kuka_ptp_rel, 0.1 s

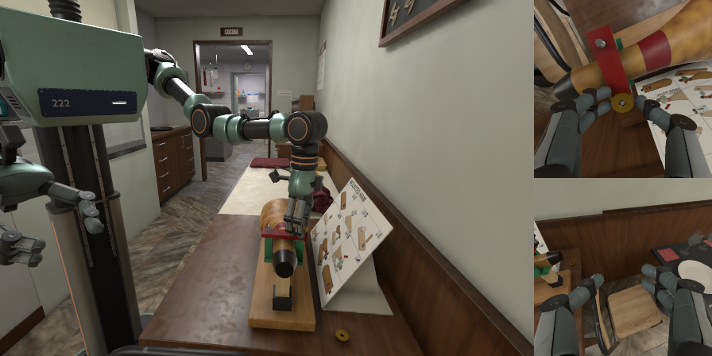R joints -3 11 132 17 -69 83, 548 -220 391, 84 19 -51, 25 -96 7, 52, tips 0 -36 145, 12 34 147, -12 34 147. L joints 55 -5 41 -3 -96 -79, 669 188 267, 0 0 -100, -13 99 0, 33, tips 0 26 146, 12 -24 147, -12 -24 146. Torso joints 865. Base. Camera 915 -295 556, -56 77 -30, 81 59 1

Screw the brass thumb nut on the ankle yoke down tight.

R: GRIP(52.7)
L: PTP_REL {A1 -0.21, A2 -0.07, A3 0.40, A4 -0.09, A5 -0.18, A6 12.07}
L: GRIP(32.7)
